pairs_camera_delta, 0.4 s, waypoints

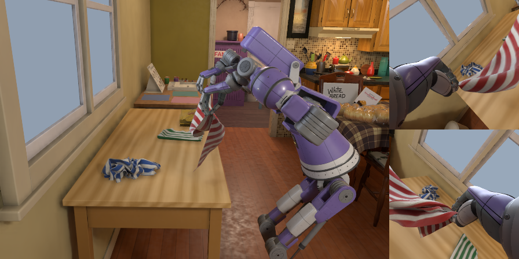R 50 -191 1637, -22 94 25, -94 -13 -32, 1, tips 16 42 122, 21 58 125, 4 60 124, -13 55 122. L 58 -64 1196, -21 90 37, 89 34 -31, 0, tips 15 -45 122, 21 -57 125, 4 -52 123, -13 -51 121. Base. Camera 1450, 2 -95 -30

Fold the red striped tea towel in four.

R: position x=+0 y=+0 z=+0 rotation rx=+0.0 ry=-0.4 rz=-0.1 grip=-1 thumb thumb_x=+1 thumb_y=+10 thumb_z=-4 index index_x=-1 index_y=-7 index_z=-2 middle middle_x=+0 middle_y=-3 middle_z=-1 ring ring_x=+0 ring_y=+1 ring_z=+0 | L: position x=+0 y=+0 z=+0 grip=+1 thumb thumb_x=+1 thumb_y=-9 thumb_z=-3 index index_x=-1 index_y=+9 index_z=-3 middle middle_x=+0 middle_y=+0 middle_z=+0 ring ring_x=+0 ring_y=-2 ring_z=+0 | base forward=+0 left=+0 turn_left=+0.0
